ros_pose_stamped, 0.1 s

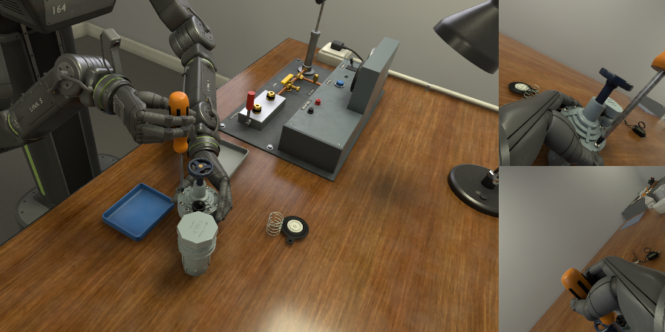R 573 -213 243, 85 52 -9, 53 -85 3, 10, tips 13 27 103, 19 50 105, 5 51 104, -9 36 47, -18 35 43. L 601 -222 70, 8 -95 -31, -100 -8 -1, 71, tips 12 2 104, 18 -87 105, 3 -78 107, -11 -77 103, -23 -77 90. Camera 840 -581 566, -29 69 -67, 87 49 12
right_pose: {position: {x: 0.5730, y: -0.2134, z: 0.2435}, orientation: {x: -0.708, y: -0.212, z: -0.651, w: 0.175}}
right_gripper: {position: 0.0104}
right_thumb: {thumb_x: 0.0131, thumb_y: 0.0275, thumb_z: 0.1032}
right_index: {index_x: 0.0194, index_y: 0.0504, index_z: 0.1046}
right_middle: {middle_x: 0.0049, middle_y: 0.0507, middle_z: 0.1044}
right_ring: {ring_x: -0.0090, ring_y: 0.0362, ring_z: 0.0472}
right_little: {little_x: -0.0183, little_y: 0.0351, little_z: 0.0429}
left_pose: {position: {x: 0.6009, y: -0.2224, z: 0.0699}, orientation: {x: 0.593, y: -0.551, z: 0.435, w: 0.394}}
left_gripper: {position: 0.0715}
left_thumb: {thumb_x: 0.0115, thumb_y: 0.0015, thumb_z: 0.1043}
left_index: {index_x: 0.0181, index_y: -0.0868, index_z: 0.1050}
left_middle: {middle_x: 0.0031, middle_y: -0.0783, middle_z: 0.1066}
left_ring: {ring_x: -0.0109, ring_y: -0.0768, ring_z: 0.1026}
left_little: {little_x: -0.0230, little_y: -0.0774, little_z: 0.0903}

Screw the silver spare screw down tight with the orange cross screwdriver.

right_pose: {position: {x: 0.5760, y: -0.2160, z: 0.2416}, orientation: {x: -0.730, y: -0.108, z: -0.668, w: 0.089}}
right_gripper: {position: 0.0000}
right_thumb: {thumb_x: 0.0128, thumb_y: 0.0466, thumb_z: 0.0962}
right_index: {index_x: 0.0178, index_y: 0.0404, index_z: 0.1011}
right_middle: {middle_x: 0.0044, middle_y: 0.0405, middle_z: 0.0997}
right_ring: {ring_x: -0.0091, ring_y: 0.0362, ring_z: 0.0470}
right_little: {little_x: -0.0179, little_y: 0.0351, little_z: 0.0428}
left_pose: {position: {x: 0.6014, y: -0.2220, z: 0.0692}, orientation: {x: 0.596, y: -0.548, z: 0.432, w: 0.397}}
left_gripper: {position: 0.0564}
left_thumb: {thumb_x: 0.0140, thumb_y: -0.0185, thumb_z: 0.1054}
left_index: {index_x: 0.0164, index_y: -0.0783, index_z: 0.1070}
left_middle: {middle_x: 0.0025, middle_y: -0.0646, middle_z: 0.1045}
left_ring: {ring_x: -0.0103, ring_y: -0.0751, ring_z: 0.1026}
left_little: {little_x: -0.0230, little_y: -0.0775, little_z: 0.0903}
